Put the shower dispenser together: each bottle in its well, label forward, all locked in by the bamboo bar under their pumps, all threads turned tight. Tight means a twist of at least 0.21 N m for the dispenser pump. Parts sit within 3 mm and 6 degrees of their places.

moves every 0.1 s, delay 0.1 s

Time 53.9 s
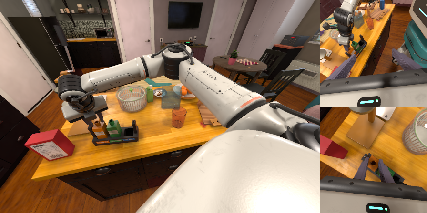C539 R423595336474590535580500560035e513524333 L426549261554566553568503427128e385550166 E458540

R526475507
R539480511500501500500
R549486513e545490512
R552490513499502499500e550494511
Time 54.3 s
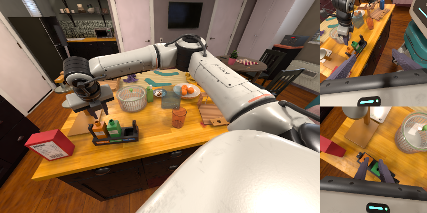C539 R436585340473590535581501559035e528519338 L426549261554566553568503427128e385550166 E458540

R553494513499502499500e551498508
R553496514500502499500e552501505
R554498514500502499500e554505502
R553498514499502499500e554507498
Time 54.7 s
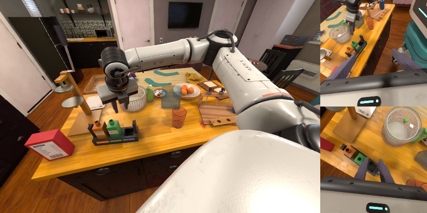C539 R459583345474590536582501557035e552519341 L426549261554566553568503427128e385550166 E458540

R553499513499502499500e554509494
R553498513500502499500e553511490
R553499514500502499500e553514486
R553499514e550517482
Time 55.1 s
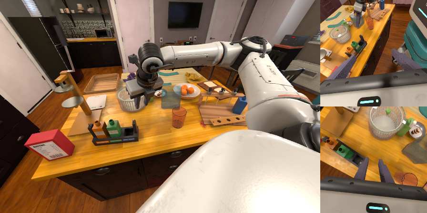C539 R482582351476590536583501555035e576524336 L426549261554566553568503427128e385550166 E458540

R553499514499502499500e549518478
R553499514
R553499514500502499500
R553498515500502499500
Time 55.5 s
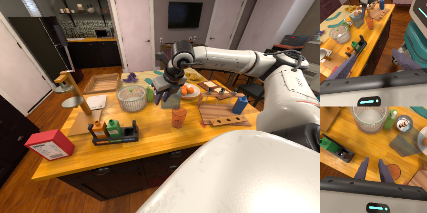C539 R505581358477590536585501553035e597534325 L426549261554566553568503427128e385550166 E458540

R553498515500502499500
R552499514500502499500
R552499514500502499500
R553499515500502499500e519521470
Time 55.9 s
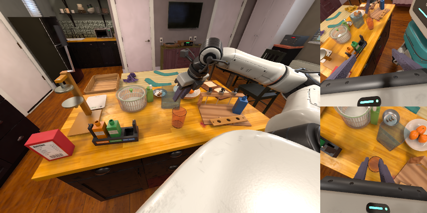C539 R528581364478591536586501551035e610543311 L426549261554566553568503427128e384550166 E458540

R553499515500502499500e515521472
R552499515
R553499515500502499500
R553499515
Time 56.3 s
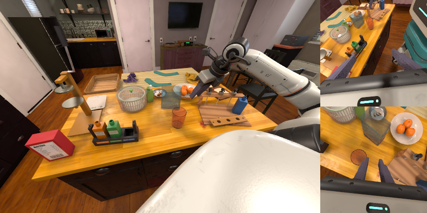C539 R551580371479591537587500549035e616551299 L426549261554566553568503427128e385550166 E458540

R553500514499502499500e505509486
R552500514499502499500e503508490
R552500514499502499500e502504493
R553501514498502498500e501499497
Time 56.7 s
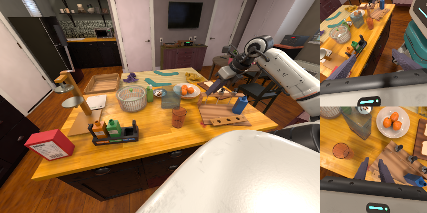C540 R574580377480591536588501547035e618554294 L426549261554566553568503427128e384550166 E458540

R553502513497501497500e500497501
R553502514497501497500e499495505
R553503513497502497500e499492507
R553503513496502497500e497489512
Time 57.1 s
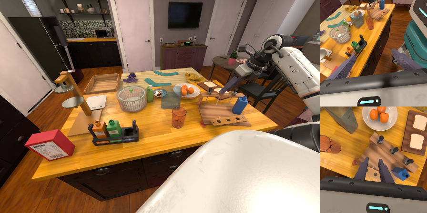C539 R597581383483593532589501546035e618552296 L426549261554566553568503427128e385550166 E458540

R554504512495502497500e495487515
R554507513495501496500e492486520
R551510512495501496500
R548515512495502496500
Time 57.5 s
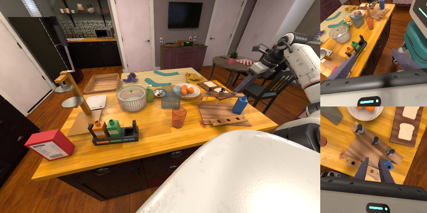C539 R620583388486596525590501544035e614545304 L426549261554566553568503427128e385550166 E458540

R539518510497502496500
R523518506
R511513503500500498500
hold
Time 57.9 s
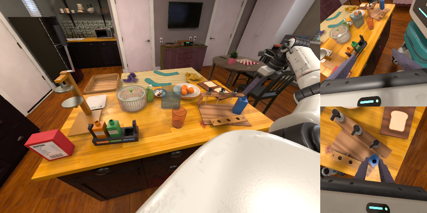C540 R634591391490597521590501543035e611542310 L426549261554566553568503427128e384550166 E458540

R500501501500500499500
hold
hold
R499505500500500500510
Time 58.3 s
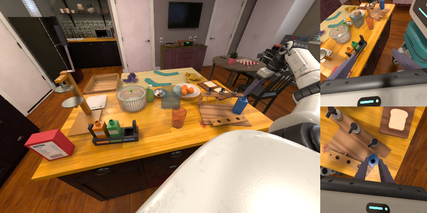C539 R634592391490597520590500543035e611542310 L426549261554566553568503427128e385550166 E458540

R499510500
R499515500
R499517500500501500500
R500515500
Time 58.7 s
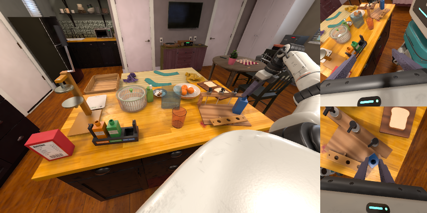C539 R634597391491597520590500543045e612543309 L426549261554566553568503427128e385550166 E458540

R500511500
R500506500
hold
hold
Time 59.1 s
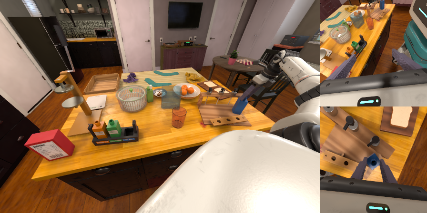C539 R634601391491598520591500542045e612543308 L426549261554566553568503427128e384550166 E458540

R499500500
hold
R500500500500500500470
hold
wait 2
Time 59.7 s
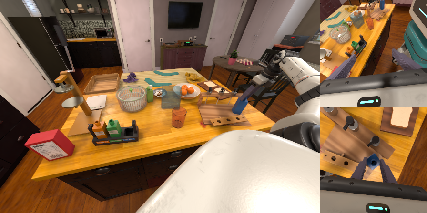C539 R634601391491597520591500542045e612543308 L426549261554566553568503427128e385550166 E458540

hold
hold
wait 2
R499499500500500500493
R496493499500500500504
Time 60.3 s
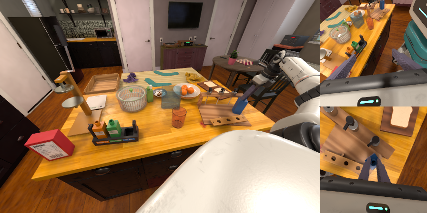C539 R634601391491597520591500542021e612543308 L426549261554566553568503427128e385550166 E458540

R491486496500502500500e504504492
R479479489500504500500e509508485
R467474483500507500500e511512478
R459474480500508500500
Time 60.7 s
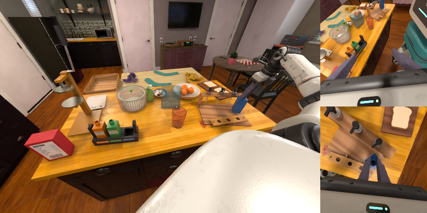C540 R627594388492597521592499538021e616547301 L426549261554566553568503427128e384550166 E458540

R456477478499509501500
R454480478499509501500
R454481478499509501500e506494488
R452482480499509501500e505487492
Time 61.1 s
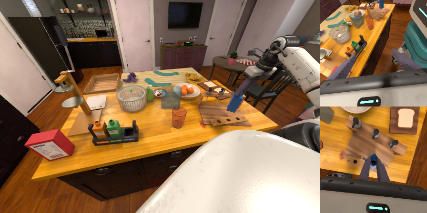C539 R608584379496597522597499525021e619548294 L426549261554566553568503427128e384550166 E458540

R450483482499508501500e503483497
R448484486500508501500e500482504
R447486489499508501500e497484511
R446487492499507501500
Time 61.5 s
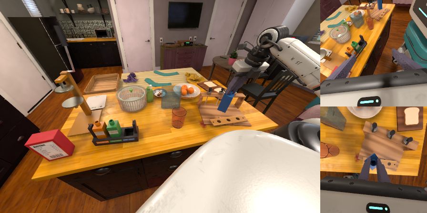C539 R587576372498597523599499512021e619540296 L426549261554566553568503427128e384550166 E458540

R447487494499506501500
R447488496500506501500
R447489498500506500500
R446490500500506500500
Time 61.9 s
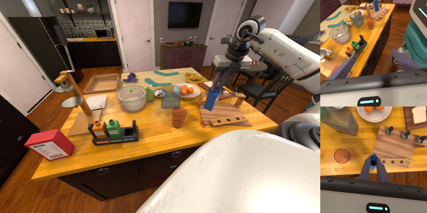C539 R564571369500597523600499503021e612537309 L426549261554566553568503427128e384550166 E458540

R446490502500506501500
R446491503500506501500
R446491504500505501500
R446491505500505500500e459491532
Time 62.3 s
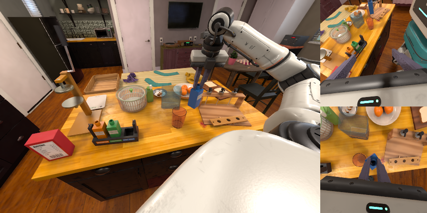C539 R540567369502597522600500494021e596535326 L426549261554566553568503427128e384550166 E458540

R447491506500505500500
R447491506500505500500
R446492505500505501500e455484520
R446491504501505501500e457476514
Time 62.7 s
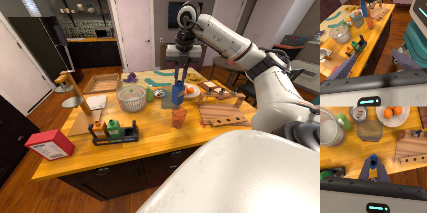C539 R517563372504598521599499486021e576529337 L426549261554566553568503427128e385550166 E458540

R447488503501505501500e457471509
R447488500501505500500e454469505
R448486498501506500500e453467500
R449484495501507501500e453467495
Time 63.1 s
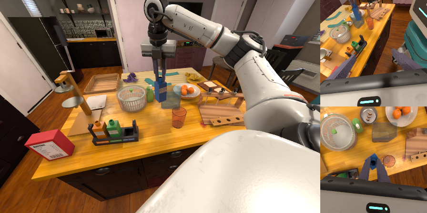C539 R494559372506597521598499478021e556516339 L426549261554566553568503427128e384550166 E458540

R450482491500508501500e452469491
R453479486500509501500e452470486
R457475480501510501500e455471482
R465472472501510500500e463472478
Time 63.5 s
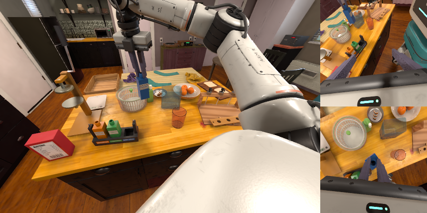C540 R473550367508598520594499465021e535502333 L426549261554566553568503427128e385550166 E458540

R473472465500511500500e470472476
R480481462500511500500e480476478
R484495462500510500500e487482482
R487517467500509500500e493491490
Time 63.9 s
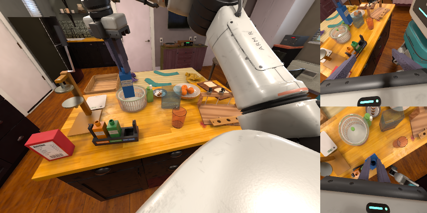C539 R462541352512597520587500451021e525492324 L426549261554566553568503427128e385550166 E458540

R490536474500508500500e497501499
R493548482499505500500
R496552488499503500500
R498554492500502501500
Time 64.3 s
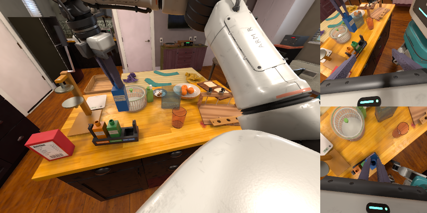C539 R458557342514597519582500442021e523495325 L426549261554566553568503427128e385550166 E458540

R498554494500502501500e498523514
R499552497e496524513
R499549498e495520509
R500537499
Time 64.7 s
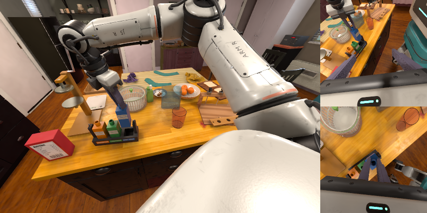C540 R457580340514597518580500440021e522504330 L426549261554566553568503427128e385550166 E458540

R500524500
R500511500
hold
hold
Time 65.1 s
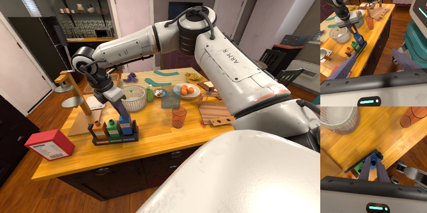C539 R457589339513597518580500440021e521507331 L426549261554566553568503427128e385550166 E458540

hold
hold
R500503500
R500508500
R500513500
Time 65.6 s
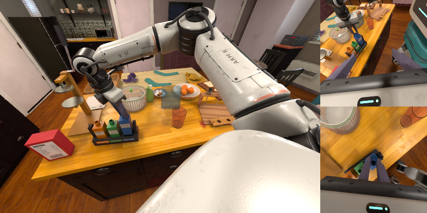C539 R457591340513597518580500440021e521508332 L426549261554566553568503427128e384550166 E458540

R500515500
R500516500
R500515500
R500511499
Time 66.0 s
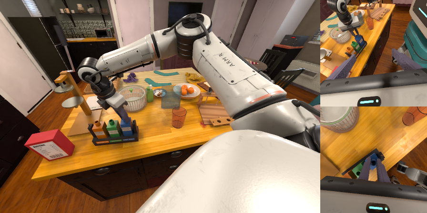C539 R457598340513597518580500440021e520511333 L426549261554566553568503427128e385550166 E458540

R500506499
R500502500
hold
R500500500
hold
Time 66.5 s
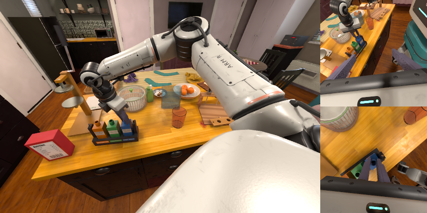C539 R457599339513597518580500440021e520511333 L426549261554566553568503427128e385550166 E458540

R500500500499500499540
R500500500499500499540
R500500500500500500540
R500500500500500500540
R500500500500500500530
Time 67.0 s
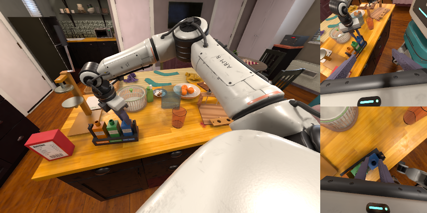C539 R457599340514597518580500440055e519512333 L426549261554566553568503427128e385550166 E458540

hold
hold
hold
R500499500
R500492500
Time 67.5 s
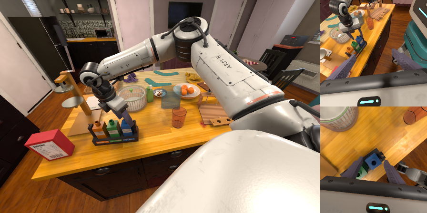C539 R457599339514597518580499440074e519512333 L426549261554566553568503427128e385550166 E458540

R501483500
R508475502
R518473504
R532478507500501500500
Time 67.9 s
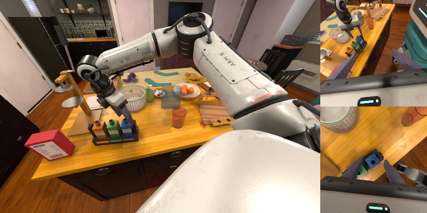C539 R459591340514597518580500440074e525507333 L426549261554566553568503427128e385550166 E458540

R545485508500502500500
R552493508500504500500
R554499507500505499500e550498504
R554503506500506499500e549501501
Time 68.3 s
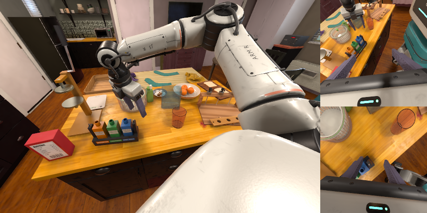C539 R479586343514597518578500437074e546505336 L426549261554566553568503427128e384550166 E458540

R554504505500507499500
R555505504500508498500e550517500
R555506504500508498500e550524498
R554507505500508499500e549527494
